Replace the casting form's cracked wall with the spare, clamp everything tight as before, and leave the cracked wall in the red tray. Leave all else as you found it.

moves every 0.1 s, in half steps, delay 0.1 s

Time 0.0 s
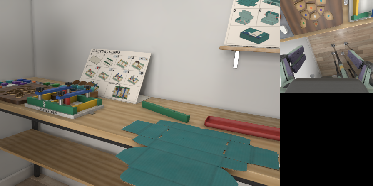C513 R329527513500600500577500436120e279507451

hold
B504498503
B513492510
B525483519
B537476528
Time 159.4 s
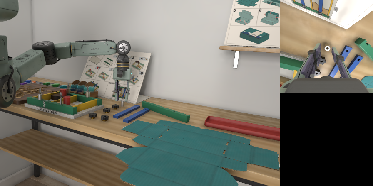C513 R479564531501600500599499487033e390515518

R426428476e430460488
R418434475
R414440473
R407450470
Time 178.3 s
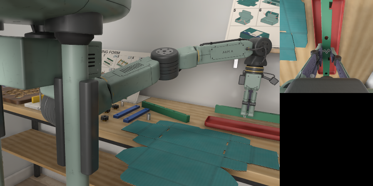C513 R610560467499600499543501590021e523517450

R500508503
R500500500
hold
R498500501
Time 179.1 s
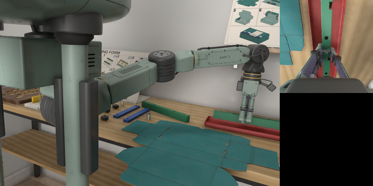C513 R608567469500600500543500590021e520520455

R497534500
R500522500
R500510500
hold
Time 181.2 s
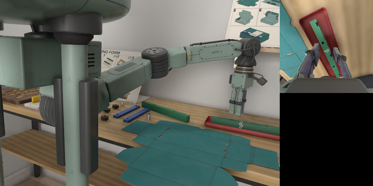C513 R603560473500600500575500567043e515517458

hold
B500502500
B500507500
B500512500
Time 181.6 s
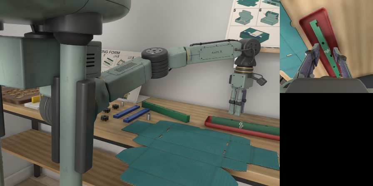C513 R602560473500600500575500567043e514517459

B500517500
B500521500
B501526500
B501530500
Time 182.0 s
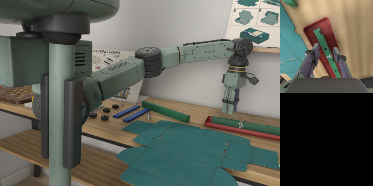C513 R594560478500600500574500567043e507517463

B501534500
B500536500
B500539500
B500541500
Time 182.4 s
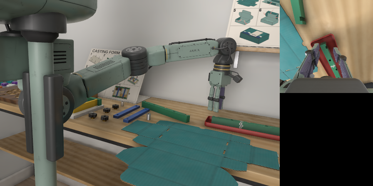C513 R583560484500600500574500567043e497517468

B501544500
B501543500
B501544500
B501544500
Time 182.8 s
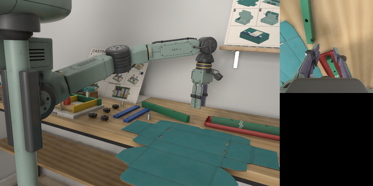C513 R566560493500600500574500567043e481517476

B501543500
B500542499
B500540499
B500538500
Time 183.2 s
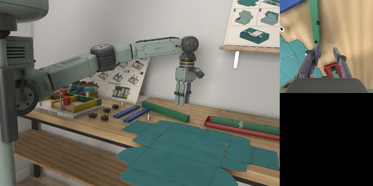C513 R548560502500600500575500567043e461517487

B501534501
R502502499 B501531500
B501528500
B500523500
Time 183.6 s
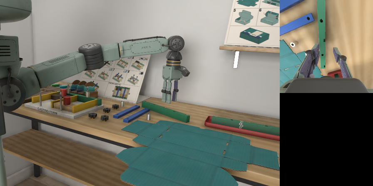C513 R536560508500600500575500567043e449517494

B500518500
B500514500
B500509500
hold
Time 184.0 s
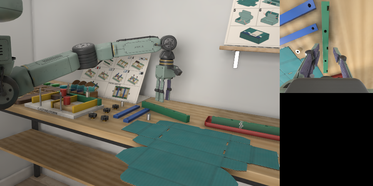C513 R531560511500600500575500567043e443517497

hold
hold
hold
hold
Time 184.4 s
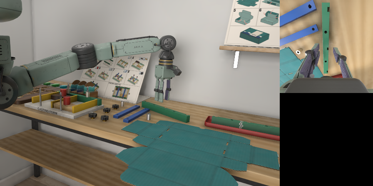C513 R531560511500600500575500567043e443517496

R494514505
R487530510
R489540508
R497542502
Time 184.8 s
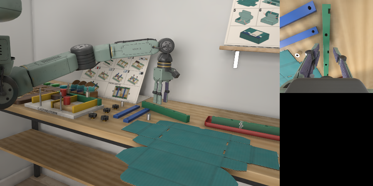C513 R529565513500600500574500567043e441519500

R500544497
R500538500
R498522501
hold
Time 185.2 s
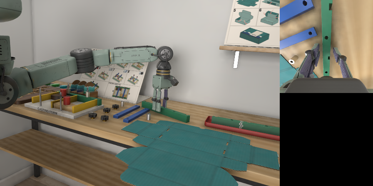C513 R529573513500600500574500567043e440523502

hold
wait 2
R502500499500500500460
R500500500500500500460
R500500500500500500460
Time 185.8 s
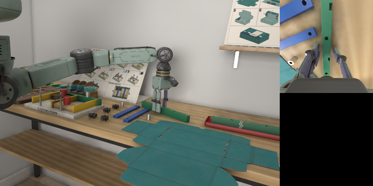C513 R529573512500600500575500567039e440523502

R500500500500500500464
hold
R500500500
hold
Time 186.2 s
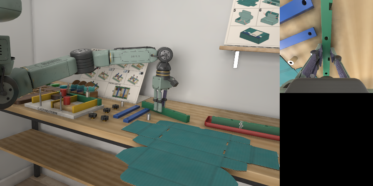C513 R529573512500600500575500567022e440523502

hold
R500496500
R500480500
R499458498e503476490
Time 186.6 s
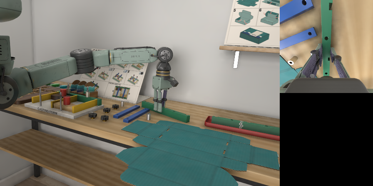C513 R529573513500600500575500567021e440522501

R489440498e492466493
R472434499500498500500e476462505
R441438495e441462528
R412446489498496501500e412462542
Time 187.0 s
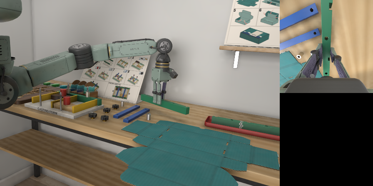C513 R525560512500600501574499567021e434515503

R396454489498492501500e397464543
R392456490498490501500e395466537
R392460490498490501500e398468528
R390462488498490501500e395470520
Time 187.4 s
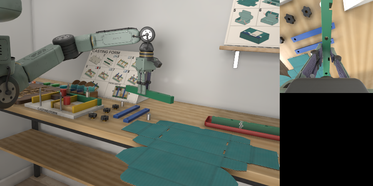C513 R506552510501600501571499570021e417509510

R388466488497490502500e395476514
R388472488497490502500e396480509
R385482487498488501500e391486505
R385490487498488501500e389492499
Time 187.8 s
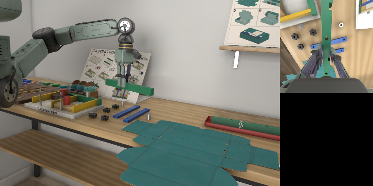C513 R480544507501600501565499576021e388502513

R383496488498490501500e388498495
R383498488498490501500e389504489
R383500488498490501500e388510482
R382502487498488501500e388514475
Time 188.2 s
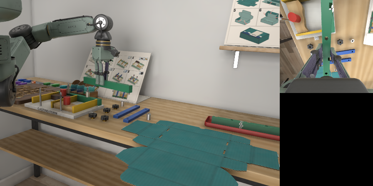C513 R455543504501600501559499581021e364503510

R385504487497488502500
R383502488498488501500
R383502488498490501500e389526454
R385502487498490501500e387506428
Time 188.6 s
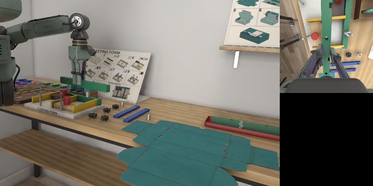C513 R431544501501600501552499585021e341508502

R385502487498492501500e391510420
R390500488498494501500e401514417
R411502492498496501500e422506421
R437502493498496501500e446504438
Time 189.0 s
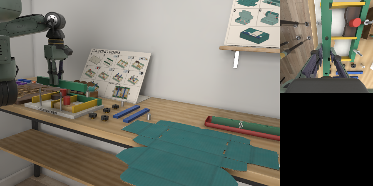C513 R407545499500600501547499588021e320510485

R468500497e474504469
hold
R498498501
hold
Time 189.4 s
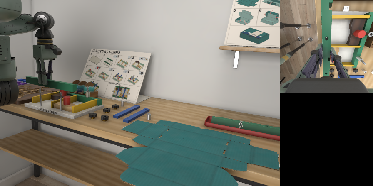C513 R401545498500600500546500589021e317510481

R500500500
R502506499
R502512499
R500514500502500499500
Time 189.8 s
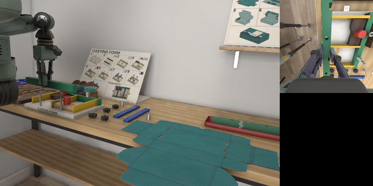C513 R402546498500600500546500589021e317511481

R500516500505500496500
R499516498
R498518497503500498500
R498524497
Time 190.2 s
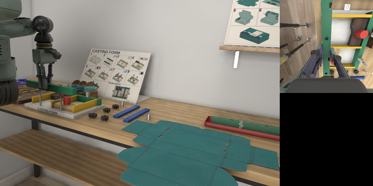C513 R401550497501600503546497589021e315513480

R499528498
R499534498496500501500
R500536500494500502500
R502534499494500502500
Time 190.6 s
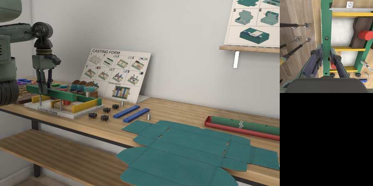C513 R401557498501600501546498589021e314517481

R502528499497500502500
R500524500
R500524500
R500526500
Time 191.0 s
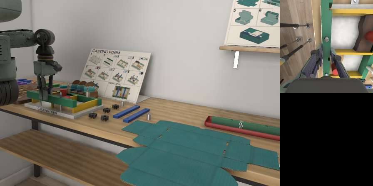C513 R401562498500600500546500589021e314518482

R500530500
R501528502
R501522502
hold
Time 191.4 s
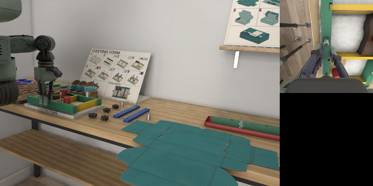C513 R402569498500600500546500589021e314521483

R500502500
hold
hold
R500502500500500500512
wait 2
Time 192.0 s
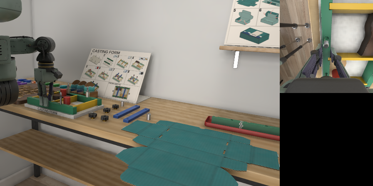C513 R402569498500600500546500589026e314522483

hold
hold
hold
R500488500
R500468500
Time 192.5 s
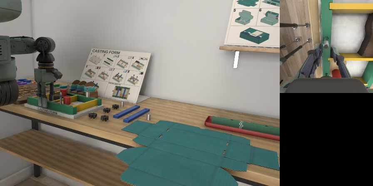C513 R402569498500600500546500589034e314521483

R500450500
R500436500
R500432500
R501430502e510462493
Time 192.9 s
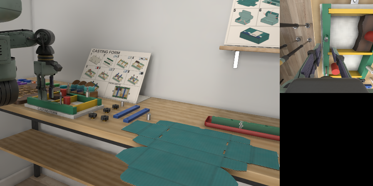C513 R402558498500600500546500589034e315516482

R515438506500502500500
R541452517500508500500
R566470528498516501500
R586488537498526501500
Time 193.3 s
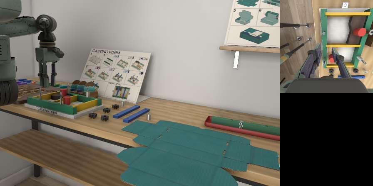C513 R405547499500600500549500587034e319510484

R600498542500536500500
R603502542502542499500
R603500542502548499500
R601500544502550499500
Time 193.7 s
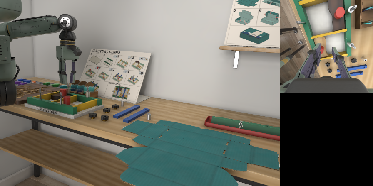C513 R428545509499600499571501570034e344506503

R601502544500550497500e598506549
R604504544500552497500
R600514542503552498500
R596530540503550498500
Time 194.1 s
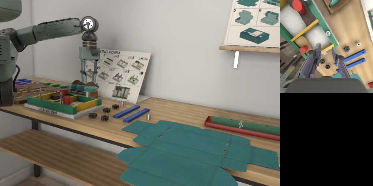C513 R449545518499600499592501540034e365509513

R593546540502550499500
R589558538502550499500
R583562537502544499500e576538517
R582564535502536499500e574534511
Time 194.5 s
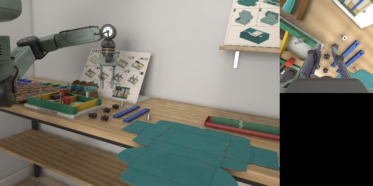C513 R466553525499600499600501509034e379515518

R573556533502528499500e565530506
R554546524502518499500
R532528516502510496500
R513512508
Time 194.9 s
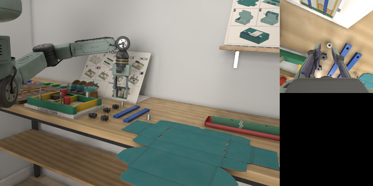C513 R482565532499600499599501487034e395522520

R501502502502500499500
hold
hold
R500516500
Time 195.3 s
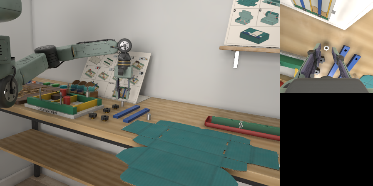C513 R483566532500600500599500487034e395522520

R500532500
R500538500
R500534500
R499522498
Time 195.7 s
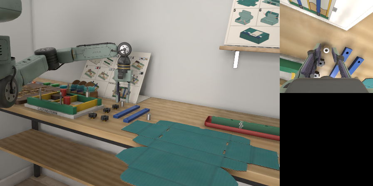C513 R483572532500600500599500487034e394526521

hold
R500500500
hold
hold
hold
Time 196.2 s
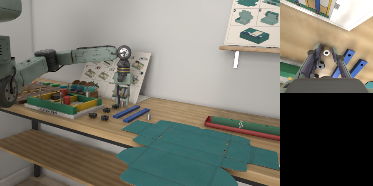C513 R483574532500600500599500487034e394526521

R500500500500500500467
hold
hold
hold
hold
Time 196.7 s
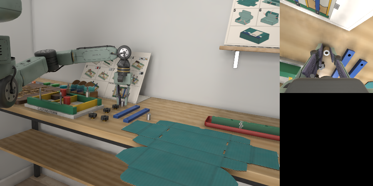C513 R483574533500600500599500487018e394526521

hold
hold
hold
hold
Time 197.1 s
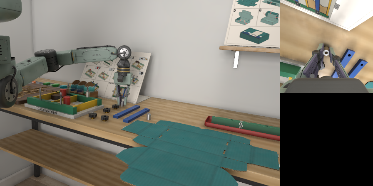C513 R483574533500600500599500487015e394526521

hold
R500488500
R500470500e504476495
R489448496
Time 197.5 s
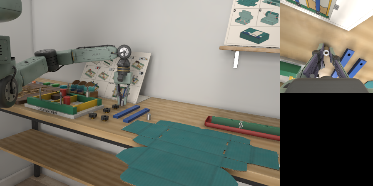C513 R483571532500600500599500487015e394525520

R470430490
R448424484
R431426479
R423434475e432466489
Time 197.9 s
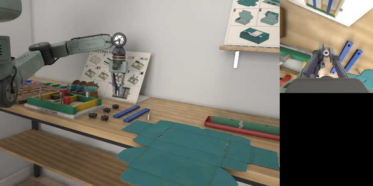C513 R473556529501600501599499487015e386518519

R419438473
R414448473
R407462470
R403480468
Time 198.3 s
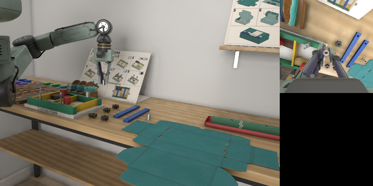C513 R457546524501600501599499487015e374513517

R400492468e405498474
R396498469e394480457
R397500468e398484452
R399502466e404504453
